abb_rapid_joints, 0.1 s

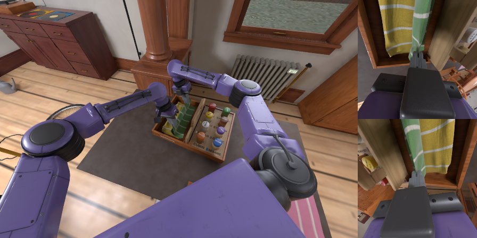R joints 83 37 93 70 -46 -136 -47, 558 -292 100, -27 -23 -94, 71 60 -35, 2. L joints 94 -6 74 66 -35 -85 39, 439 -155 99, -27 -22 -94, -72 -60 35, 2. Torso joints 733. Base. Head -25 55. Camera 116 -31 638, 52 -24 -82, -42 -91 0
T_ROB_R: MoveAbsJ [82.8,37.3,92.6,69.7,-46.3,-136.2,-46.9], vmax, fine, tool0;
T_ROB_R: g_MoveTo 2.1;
T_ROB_L: MoveAbsJ [94.4,-5.5,74.5,66.2,-34.6,-84.5,39.0], vmax, fine, tool0;
T_ROB_L: g_MoveTo 2.1;
Set_torso [733.1];
Set_base [0.0,0.0,0.0];
Set_head [-25.1,55.0];

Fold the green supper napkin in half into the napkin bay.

T_ROB_R: MoveAbsJ [81.4,32.5,92.6,63.4,-48.8,-135.2,-49.5], vmax, fine, tool0;
T_ROB_R: g_MoveTo 3.0;
T_ROB_L: MoveAbsJ [92.1,-4.3,74.2,64.4,-35.0,-84.3,35.8], vmax, fine, tool0;
T_ROB_L: g_MoveTo 3.0;
Set_head [-25.0,54.9];
